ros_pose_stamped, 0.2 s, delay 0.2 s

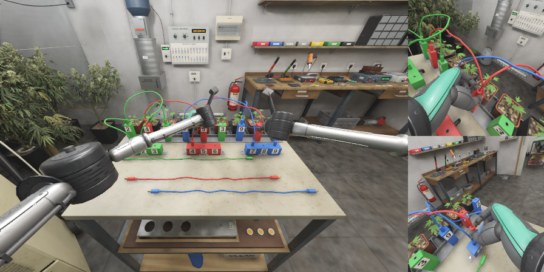R 625 -244 146, 68 25 -69, 34 -94 0, 2, tips 15 34 124, 16 58 126, 7 45 63, -10 43 56, -22 42 51. L 732 2 126, 64 -38 -67, -51 -86 1, 5, tips 14 -33 124, 17 -61 125, 7 -44 70, -10 -40 61, -22 -40 55. Base. Head 0 28. Camera 148 0 451, 81 0 -58, 0 -100 0
right_pose: {position: {x: 0.6251, y: -0.2435, z: 0.1461}, orientation: {x: -0.905, y: -0.158, z: -0.390, w: 0.067}}
right_gripper: {position: 0.0018}
right_thumb: {thumb_x: 0.0153, thumb_y: 0.0345, thumb_z: 0.1239}
right_index: {index_x: 0.0157, index_y: 0.0579, index_z: 0.1259}
right_middle: {middle_x: 0.0068, middle_y: 0.0447, middle_z: 0.0628}
right_ring: {ring_x: -0.0102, ring_y: 0.0426, ring_z: 0.0559}
right_little: {little_x: -0.0219, little_y: 0.0416, little_z: 0.0513}
left_pose: {position: {x: 0.7321, y: 0.0022, z: 0.1256}, orientation: {x: 0.882, y: -0.238, z: 0.392, w: 0.110}}
left_gripper: {position: 0.0047}
left_thumb: {thumb_x: 0.0141, thumb_y: -0.0330, thumb_z: 0.1239}
left_index: {index_x: 0.0167, index_y: -0.0613, index_z: 0.1254}
left_middle: {middle_x: 0.0066, middle_y: -0.0442, middle_z: 0.0702}
left_ring: {ring_x: -0.0099, ring_y: -0.0398, ring_z: 0.0608}
left_little: {little_x: -0.0215, little_y: -0.0401, little_z: 0.0555}
base: {forward: 0.0000, left: 0.0000, turn_left: 0.000}
head: {pan: -0.001, tilt: 0.492}

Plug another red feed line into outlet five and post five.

right_pose: {position: {x: 0.6251, y: -0.2435, z: 0.1459}, orientation: {x: -0.905, y: -0.158, z: -0.390, w: 0.068}}
right_gripper: {position: 0.0000}
right_thumb: {thumb_x: 0.0168, thumb_y: 0.0474, thumb_z: 0.1200}
right_index: {index_x: 0.0178, index_y: 0.0446, index_z: 0.1214}
right_ring: {ring_x: -0.0107, ring_y: 0.0421, ring_z: 0.0563}
right_little: {little_x: -0.0212, little_y: 0.0408, little_z: 0.0519}
left_pose: {position: {x: 0.7219, y: 0.0079, z: 0.1348}, orientation: {x: 0.882, y: -0.239, z: 0.391, w: 0.110}}
left_gripper: {position: 0.0155}
left_thumb: {thumb_x: 0.0160, thumb_y: -0.0250, thumb_z: 0.1239}
left_index: {index_x: 0.0146, index_y: -0.0662, index_z: 0.1253}
left_middle: {middle_x: 0.0066, middle_y: -0.0437, middle_z: 0.0739}
left_ring: {ring_x: -0.0099, ring_y: -0.0402, ring_z: 0.0645}
left_little: {little_x: -0.0214, little_y: -0.0394, little_z: 0.0598}
base: {forward: 0.0001, left: -0.0001, turn_left: 0.000}
